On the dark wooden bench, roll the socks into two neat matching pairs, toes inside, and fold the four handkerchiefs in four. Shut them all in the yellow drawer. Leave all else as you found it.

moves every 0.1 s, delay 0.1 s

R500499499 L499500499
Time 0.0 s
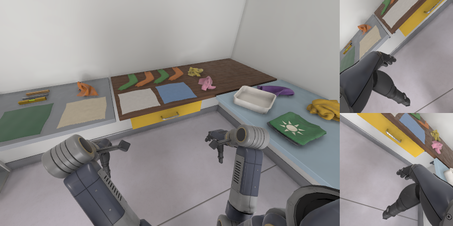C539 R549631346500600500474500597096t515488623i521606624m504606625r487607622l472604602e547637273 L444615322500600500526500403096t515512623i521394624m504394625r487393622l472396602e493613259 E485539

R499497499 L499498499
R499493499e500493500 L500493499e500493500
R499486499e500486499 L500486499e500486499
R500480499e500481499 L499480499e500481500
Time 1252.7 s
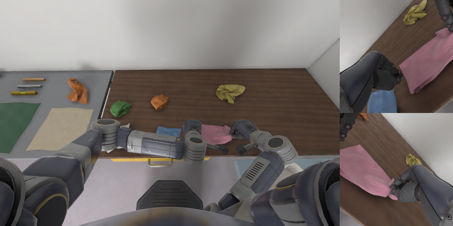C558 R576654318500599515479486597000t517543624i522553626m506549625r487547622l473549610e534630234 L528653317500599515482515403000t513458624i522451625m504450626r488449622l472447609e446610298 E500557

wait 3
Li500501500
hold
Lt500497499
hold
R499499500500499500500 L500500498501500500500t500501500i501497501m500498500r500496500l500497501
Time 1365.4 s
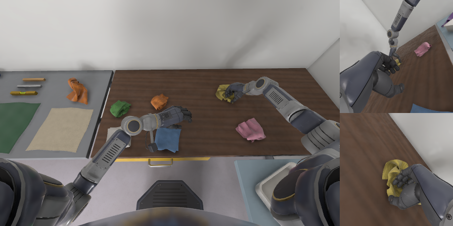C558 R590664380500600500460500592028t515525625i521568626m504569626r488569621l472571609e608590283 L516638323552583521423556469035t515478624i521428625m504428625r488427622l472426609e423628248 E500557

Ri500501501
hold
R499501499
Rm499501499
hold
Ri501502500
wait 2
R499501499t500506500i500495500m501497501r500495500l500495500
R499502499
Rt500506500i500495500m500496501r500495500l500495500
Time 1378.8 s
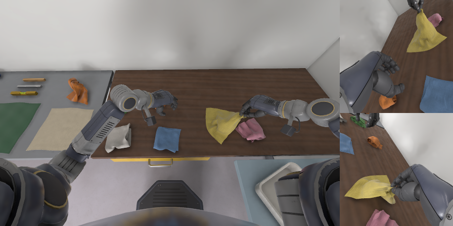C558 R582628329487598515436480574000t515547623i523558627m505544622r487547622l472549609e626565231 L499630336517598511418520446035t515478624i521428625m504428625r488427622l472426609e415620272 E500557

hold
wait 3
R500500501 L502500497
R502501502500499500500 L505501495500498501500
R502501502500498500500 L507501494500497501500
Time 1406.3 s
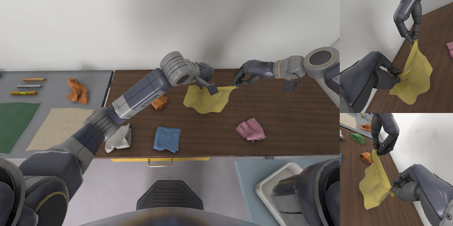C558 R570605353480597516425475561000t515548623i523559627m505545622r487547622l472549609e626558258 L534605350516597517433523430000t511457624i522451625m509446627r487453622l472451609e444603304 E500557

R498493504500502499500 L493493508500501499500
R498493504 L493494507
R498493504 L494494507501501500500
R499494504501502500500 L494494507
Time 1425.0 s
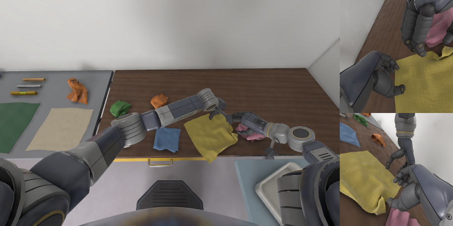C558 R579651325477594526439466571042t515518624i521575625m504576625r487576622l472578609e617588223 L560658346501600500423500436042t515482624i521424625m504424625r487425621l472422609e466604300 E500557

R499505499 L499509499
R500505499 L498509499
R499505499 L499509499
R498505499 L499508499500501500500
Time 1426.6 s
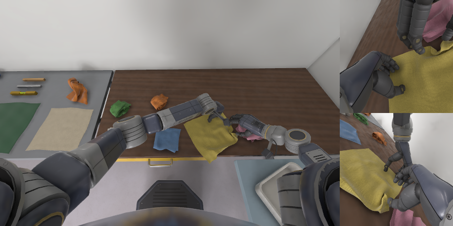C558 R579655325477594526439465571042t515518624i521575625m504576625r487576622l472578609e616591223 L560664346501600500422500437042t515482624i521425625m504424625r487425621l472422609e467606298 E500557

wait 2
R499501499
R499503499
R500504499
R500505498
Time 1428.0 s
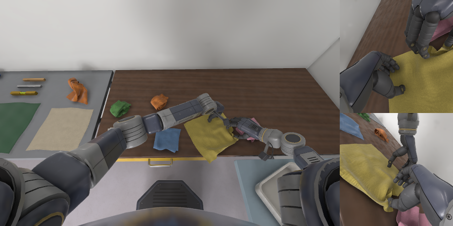C558 R579661325478594526439466571042t515518624i521575625m504576625r487576622l472578609e614595223 L560664347501600500422500437042t515482624i522425625m504424625r487425621l472422609e468606299 E500557

Li499500500
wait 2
R500500499
R500501499500499500500
R500501498
R500500498
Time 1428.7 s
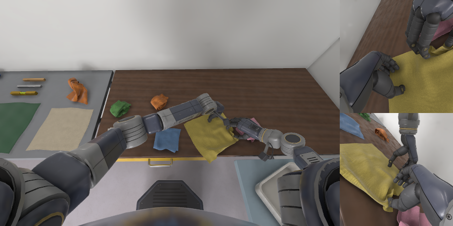C558 R580662325478594526438466571042t515518624i521575625m504576625r487576622l472578609e614595223 L560664347501600500422500437042t515482624i521425625m504424625r487425621l472422609e468606299 E500557

R500500497 Li500500501m500500501
R500500497
R500500497
R501500497
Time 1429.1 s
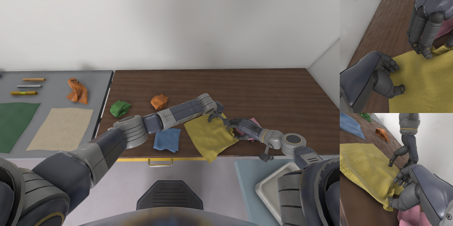C558 R580662324478594526438466571041t515519624i521575625m504576625r487576622l472578609e614595222 L560664347501600500422501437041t515481624i521425626m504425626r487425621l472422609e468606299 E500557

R501501496t500498500
R501501496 Li500499500
R501500495t499497501
R501500495t499496501 Li501499499
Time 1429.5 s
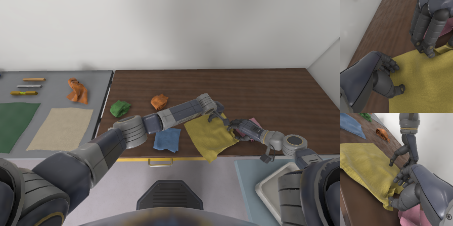C558 R581662322478594526438466571040t515521624i521575625m504576625r487576622l472578609e613595221 L560664347501600500422501437041t515481624i521425626m504425626r487425621l472422609e468606299 E500557

R501501494t500495501 L498501499
R502501494
R502501494 Lt500501500
R501501493t500494500 Li499500500
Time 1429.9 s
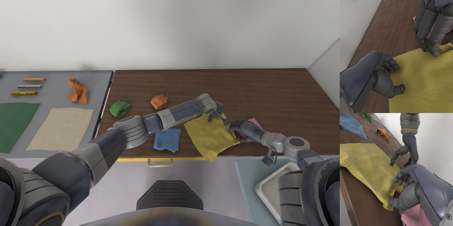C558 R582662320478594526438466571040t514521624i521575625m504576625r487576622l472578609e615592220 L560664347501600500422501437042t515481624i522425625m504425626r487425621l472422609e467606299 E500557

R501501493t501493500
R501500493
R502500493t501493501
R501501493 Lm499500499
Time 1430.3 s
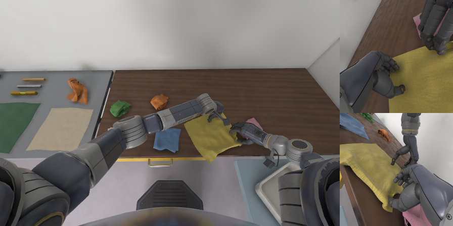C558 R583662318478594526438466571042t515518624i521575625m504576625r487576622l472578609e617587220 L560664347501600500422501437042t515482624i521425625m504425626r487425621l472422609e467606299 E500557

R501501494
R500501494
R500501495 L499501499
R501501495 Lm501500500
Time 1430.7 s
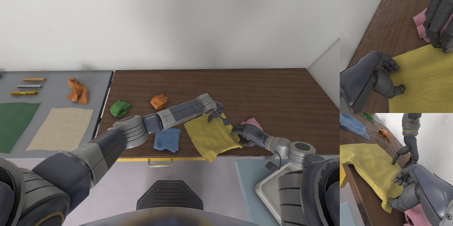C558 R583662315478594526438466571042t515518624i521575625m504576625r487576622l472578609e618584219 L560665347501600500422500437042t515482624i521425625m503425625r487425621l472422609e468606299 E500557

R501501495
R500500495
R500501496
R500501497t501496500 L499500499m500500501
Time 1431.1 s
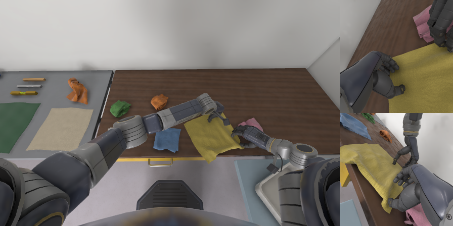C558 R584662314478594526438466571043t515517625i521575625m504576625r487576622l472578609e619582219 L560665347501600500422500437042t515482624i521425625m504425625r487425621l472422609e468606299 E500557

R500501497
Li501500501
Rt501497500
hold
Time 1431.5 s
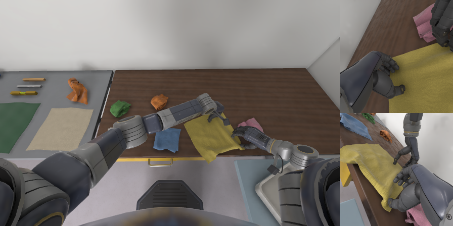C558 R584662313478594526438466571043t515517624i521575625m504576625r487576622l472578609e619581219 L560664347501600500423501437042t515482624i521425626m504425625r487425621l472422609e467606299 E500557

Re504495506
R500500500t501501500i500498500m500497500r500498500l500497500 Lt500497500i500503499m500502500r500502500l500502500
R499496500500500499500t501509499i500496499r500495500l500494500 L499496498500499500500t501491499i499507499r500507500l500507500
R499491500499500499500t500503500i500498500r500498500l500498500 L498491498t501481496i499511498m500505499
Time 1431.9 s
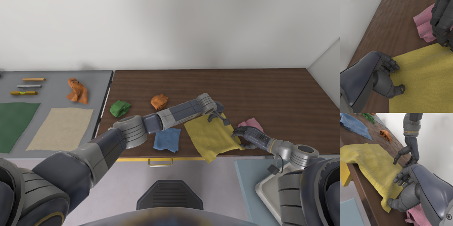C558 R584661313478594525438466571039t516519624i521573625m504574625r487573622l472575609e620579220 L560664347501600500423500436036t515479624i521428625m504426625r487427621l472425609e467606299 E500557

R498487500498500498500t500510498i500495499m500497499r500495500l500496500e504488502 L498487498500499500500t502478494i499512497m500507498r500506500l500506500
R498486501498501498500t501520495i500489498m500494498r500495500l500496500e504488503 L498486498500498501500t499507501i500496501m500499500r500496500l500497500
R499488501498500498500t499497501i500501501m500501501r500502500l500502500e504489504 L498488498m500497501l500495500
R500494501499500499500m500503501e502495503
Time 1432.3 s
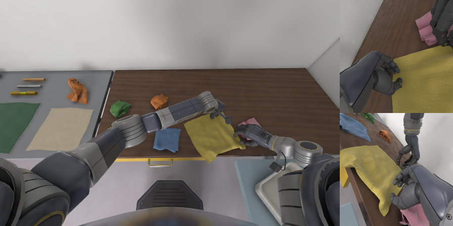C558 R584656313481596522437471572019t516533622i521566624m504570624r487569622l472572609e622573221 L559659346500600500424500435029t515474623i521430625m504428625r487428621l472426609e466605299 E500557

R499498500i500507501e501498502
Re500501501
Ri500501500
hold
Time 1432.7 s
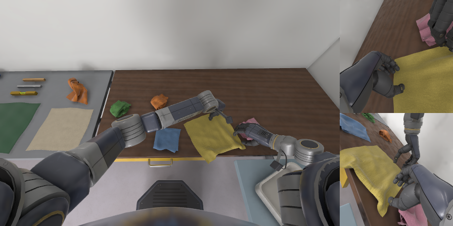C558 R584656314481596522438471572037t514521625i521573625m504573625r487574622l472575609e622573222 L559659346500600500424500435036t515479624i521428626m504427625r487426621l472425609e466605299 E500557

L498498498500499500500
R499497501499500499500 L495497496500497500500
R498496502499501499500 L493495494500495500500
R498495503499501499500 L491494493500494500500
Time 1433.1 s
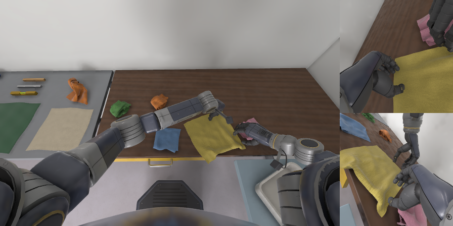C558 R583655314482596521438472573038t514520625i521573625m504573625r487574622l472575609e623571223 L558658345500600500427500432036t515479624i521428626m504427625r487426621l472425609e465606299 E500557

R498495503499501499500 L490493493500494500500
R497494504498501498500 L490492492500493500500
R497494505498501498500 L489492490500491500500
R497494506498502498500e503494508 L488492489500490500500
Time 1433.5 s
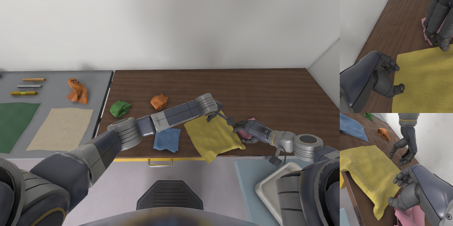C558 R583653316484597519438475575038t514520625i521573625m504573625r487574622l472575609e625567227 L553655341500600500435500424036t515479624i521428626m504427625r487426621l472425609e461609297 E500557

R497495506498502498500 L487493487500489500500
R497496506497502497500 L487495486500488500500
R496498507497502497500 L486497485500487500500
R496499509497502497500e504489520 L486498483500485500500
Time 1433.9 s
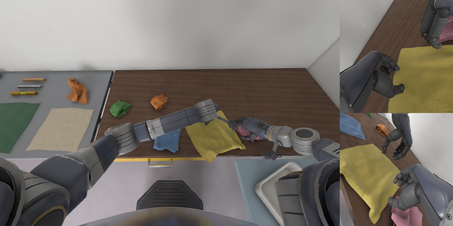C558 R582652320488598515440481578038t514520625i521573625m504573625r487574622l472575609e626562234 L548652336500600500450500413036t515479624i521428626m504427625r487426621l472425609e458613294 E500557

R495500509496502498500e503491522 L486500482500484500500
R494500509496502498500 L487501480500484500500
R494500509497502497500 L486500480500484501500
R494500510497502497500 L487500481500484501500
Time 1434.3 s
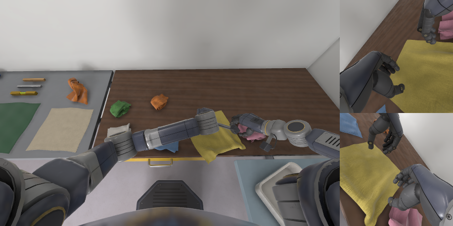C558 R580652324492599510442488580038t514520625i521573625m504573625r487574622l472575609e627557245 L542653328500600500473500404036t515479624i521428626m504427625r487426621l472425609e458618288 E500557

R494501509496502497500 L488501481500484500500
R495502508497501497500e497489526 L489501482500485500500
R495502507497501497500e496492523 L491501484500486501500
R496501506497502498500e495490523 L493501486500488501500
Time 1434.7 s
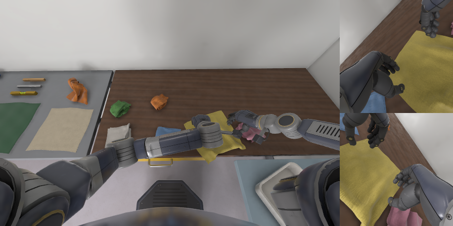C558 R578653328497600504443494582038t515520625i521573625m504573625r487574622l472575609e626551257 L538653320500600500496500400036t515479624i521428626m504427625r487426621l472425609e460620284 E500557

R497502505498502498500 L493502488500489500500
R497504505499501498500 L494505490500491500500
R497507504499500499500 L495507491500493500500
R498508503499500499500 L496509492500494500500
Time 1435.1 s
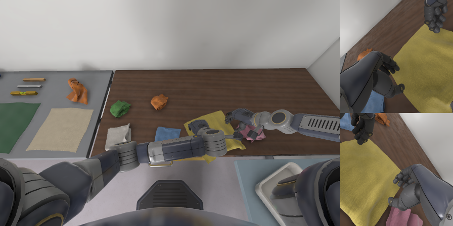C558 R577656330499600502445498583038t514520625i521573625m504573625r487574622l472575609e624548265 L535655316500600500511500401036t515479624i521428626m504427625r487426621l472425609e461621282 E500557

R498510501499500499500 L497510493500495500500e501501499
R498510501499501499500 L497510494500496500500
R497508501 L497508496500496500500
L498504497
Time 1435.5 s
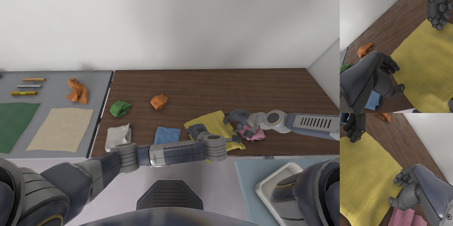C558 R577660331500600500445500584038t514520625i521573625m504573625r487574622l472575609e623550269 L534660314500600500518500402036t515479624i521428626m504427625r487426621l472425609e462622281 E500557

hold
hold
hold
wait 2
Re502504496
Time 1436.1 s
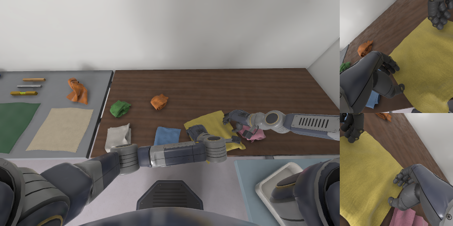C558 R577660331500600500445500584038t514520625i521573625m504573625r487574622l472575609e623550269 L534660313500600500518500402036t515479624i521428626m504427625r487426621l472425609e462622281 E500557

hold
Re503510492
Re504514489
Re506517483
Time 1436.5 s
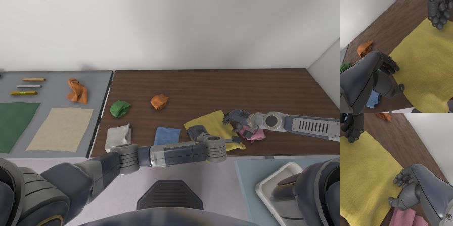C558 R577660331500600500445500584038t515520625i521573625m504573625r487574622l472575609e624553266 L534660313500600500518500402036t515479624i521428626m504427625r487426621l472425609e462622281 E500557

R499499499500500500500e506522480 Le500499500
Re505530475
Re503535472
Re500538470
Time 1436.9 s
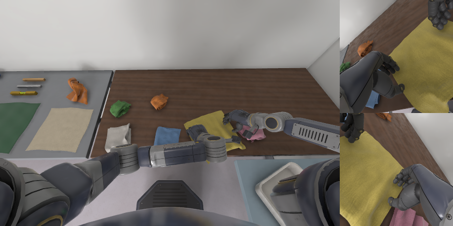C558 R577660331500600500445500584038t515520625i521573625m504573625r487574622l472575609e626565255 L534660313500600500518500402036t515479624i521428626m504427625r487426621l472425609e462622281 E500557

Re495543471
Re491544473
Re487544476
Re485538482
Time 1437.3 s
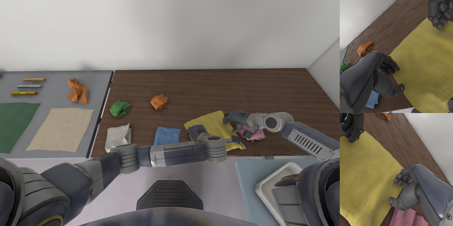C558 R577660331500600500445500584038t515520625i521573625m504573625r487574622l472575609e623584243 L534660314500600500518500402036t515479624i521428626m504427625r487426621l472425609e462622281 E500557

hold
hold
hold
hold
R499500499 L500501499
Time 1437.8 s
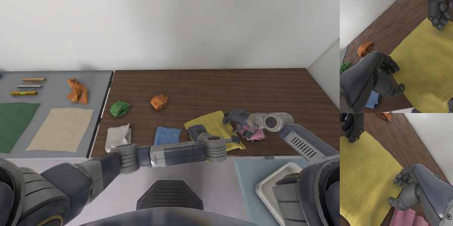C558 R577660331500600500445500584038t515520625i521573625m504573625r487574622l472575609e621589241 L534660314500600500518500402036t515479624i521428626m504427625r487426621l472425609e462622281 E500557

R499502499 L500502499
R499504500 L500504499
R499504500 L499505499
R499504499 L499505499
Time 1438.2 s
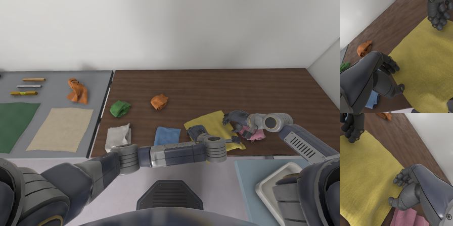C558 R577662331500600500445500584038t515520625i521573625m504573625r487574622l472575609e620590241 L535662314500600500518500402036t515479624i521428626m504427625r487426621l472425609e462622280 E500557

R499505499 L499505499
R499504499 L500504499
R499503499 L500503499
hold
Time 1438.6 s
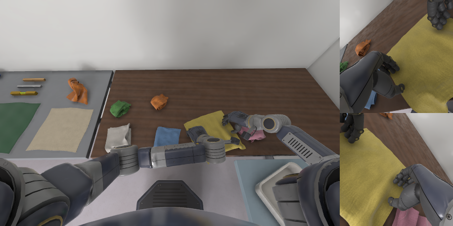C558 R577664331500600500445500584038t515520625i521573625m504573625r487574622l472575609e620591241 L535664314500600500518500402036t515479624i521428626m504427625r487426621l472425609e462622280 E500557

hold
hold
R499500499 L499500499
R499501499 L499502500
hold
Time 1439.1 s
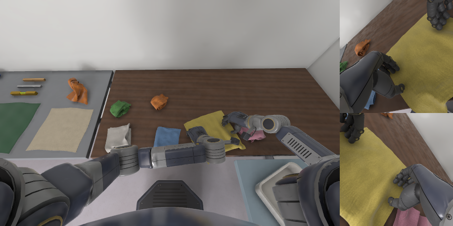C558 R577664331500600500445500584038t514520625i521573625m504573625r487574622l472575609e620591241 L535664314500600500518500402036t515479624i521428626m504427625r487426621l472425609e462622280 E500557

L499500499
hold
Rt501501500 Li501499500
hold
R499501499t501506500i500495500m500495500r500494500l500494500 Lt500495500i500506500m500505500r500505500l500506500
L499501499i500506500
R499502499t500506500i500495500m500495500r500494500l501494500 L499502499i500506500m500505500r500505500l500506500
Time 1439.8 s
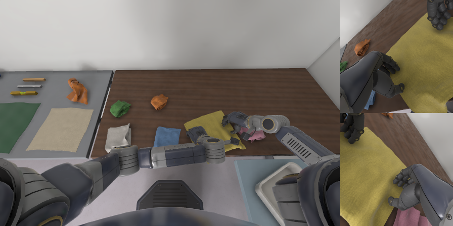C558 R577664331500600500445500584031t515523625i521569625m504569625r487569622l472571609e620591241 L535665314500600500518500402029t515476624i521432626m504431625r487430621l472429609e462622280 E500557

Rt500505500i500495500m500495500r500494500l501495500 L499503499t500496500i500506500m500505500r500504500l500505500
R499503500t500505500i500495500m500495500r500494500l500495500 Li500506500m500505500r500504500l500505500
Rt500506500i500494500m500495500r500494500l500495500 Lt500496500i500506500m500505500r500504500l501505500
Rt500507500i500494500m500495500r500494500l500495500 Lt500496500i500507500m500505500r500504500l501505500
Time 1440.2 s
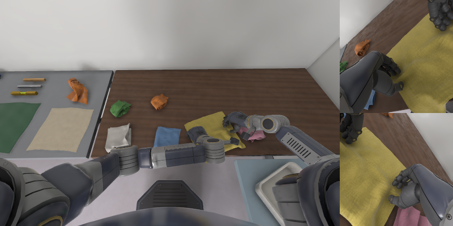C557 R577665332500600500445500584022t515526625i521563626m504563625r487562622l472565609e620591242 L535665314500600501518501402020t515472624i521438626m504437625r487435621l472435609e462623280 E500557

R499502500t500507499i500494500m500495500r500494500l500495500 Lt500496500i500507500m500505500r500504500l500505500
Rt500508499i500494500m500495500r500494500l500495500 Lt500496500i500507499m500505500r500505500l500504500
Rt500507500i500494500m500495500r500494500l500495500 L499502498t500496500i500507499m500505500r500505500l500505500
Rt500505500i500494500m500495500r500494500l500495500 L499502498t500495500i500506500m500505500r500505500l500505500
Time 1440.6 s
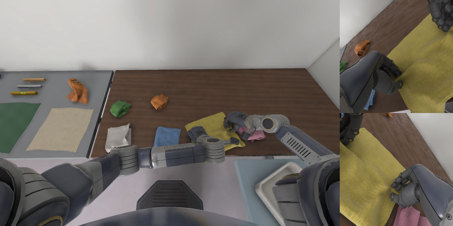C557 R577665332500600500445500584008t515534625i521556626m504557625r487554622l472558609e620591242 L535665314500600500518500402008t515468624i521446625m504444625r487441621l472441609e462623280 E500557

Rt500506500i500493499m500495500r500494499l500495500 Lt500495500i500505500m500505500r500505500l500505500
R499503499t500507500i500492499m500495500r500494499l500495500 Lt500495500i500506499m500505500r500505500l500505500
Rt501504499i500493498m500494500l500495500 L499503499t500495500m500505500r500505500l500505500
R500503499t501502499m500494500l501496500 Lt500494500m500505500r500505500l500505500
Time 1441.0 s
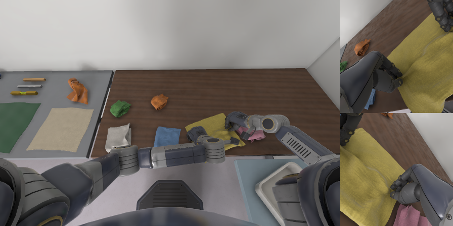C557 R577664332500600500445500584000t514536626i522550626m504551626r487547621l472552609e620591242 L535665314500600500518500402000t515465625i522450626m504449626r487447622l472448609e462622280 E500557

Rt502514496i499494498m500498498 L499503500t501490497i499507498m500502499r500506500
Rt504530489i498488495m501495496 Lt503474489i497516493m500507496
Rt506543479i497481490m501492494l500499500 L499503499t505461479i496523488m501511493
Rt507545475i497477488m501489494 Lt506457476i495522488m501512493
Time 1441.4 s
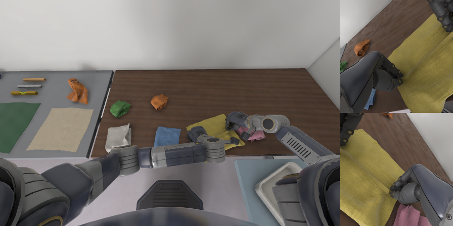C557 R577664332500600500445500584000t513538625i521550626m504551625r487546621l473549609e620591242 L535665314500600500518500402000t514463624i524452625m503451625r487453622l472451609e462622280 E500557

R499502500 Lt507459478m502511494
Rt508542476
R500502500 Li496523488
L499503499
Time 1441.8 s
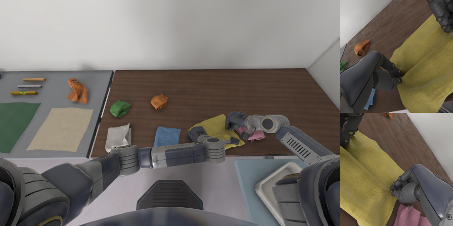C557 R577665332500600500445500584000t512540625i522550626m501550625r487546621l473549609e620591242 L535665314500600500518500402000t514461624i522451625m507451625r487453622l472451609e462622280 E500557

R500503499
Lt507461478
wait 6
L499502499
R500502500
hold
L498503499
R500503499
hold
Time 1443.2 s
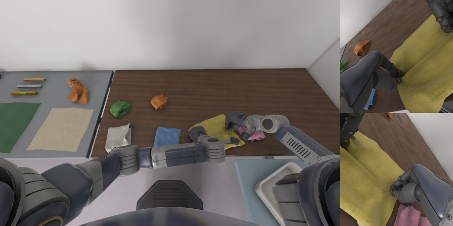C557 R577665332500600500445500584000t512540625i522550626m501550625r487546621l473549609e620591242 L535665314500600500518500402000t513461624i522451625m507451625r487453622l472451609e462622280 E500557

hold
R500501500 L499500499
R500498500 L499498499
R500494500 L498494500
R500491499 L498490500
R500488499 L498488500
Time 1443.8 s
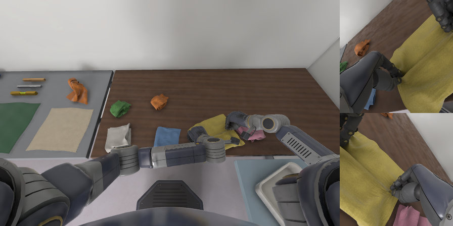C558 R577663331500600500445500584000t512541624i522550626m501551626r487546621l473549609e620590241 L535663314500600500518500402000t513461624i522451625m507451625r487453622l472451609e462622280 E500557

R499487500 L499488499
R499488500 L499488500
R499490500 L499489500
R500491500 L499491500
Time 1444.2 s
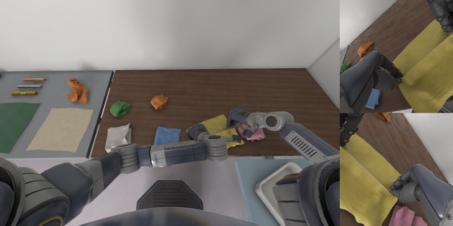C558 R577658332500600500445500584000t512541624i522550626m501551626r487546621l473549609e621588241 L535658314500600500518500402000t513461624i522451625m507451625r487453622l472451609e463621281 E500557

R499493500 L499494500
hold
L499499499
hold
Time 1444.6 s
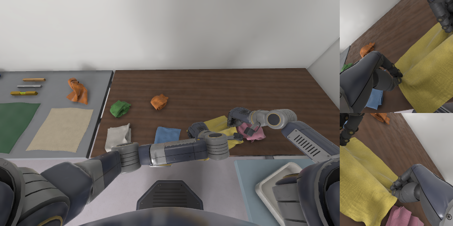C558 R577656332500600500445500584000t512541624i522550626m501551626r487546621l473549609e621588241 L535656314500600500518500402000t513461624i522451625m507451625r487453622l472451609e463621282 E500557

hold
R500496499 L499496499500501501500
R500492499 L498493499
R499490499 L498491499
R499490500500501500500 L498490500501501500500
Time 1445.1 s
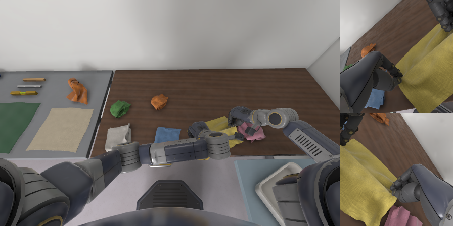C558 R577654332500600500445500584000t512541624i522550626m501551626r487546621l473549609e622587241 L535654314499600500517500402000t513461624i522451625m507451625r487453622l472451609e463621282 E500557

R499489500501501500500 L499489501
R499488500501501500500 L499489501501501500500
R500488500501501500500 L498488501501501500500
R499487500501501500500e503493500 L498487502501501500500
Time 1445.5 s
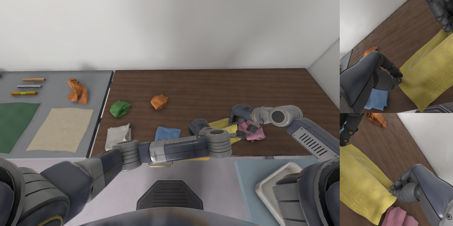C558 R577649332499600501447499585000t512541624i522550626m501551626r487546621l473549609e622585240 L535649315499600502516502401000t513461624i522451625m507451625r487453622l472451609e464620283 E500557

R499486501501501501500e503492501 L498486503501501500500
R499485502501501501500 L498486504501501500500
R499485502502501501500 L498485505502502500500
R498484502502502500500 L497485505502502500500
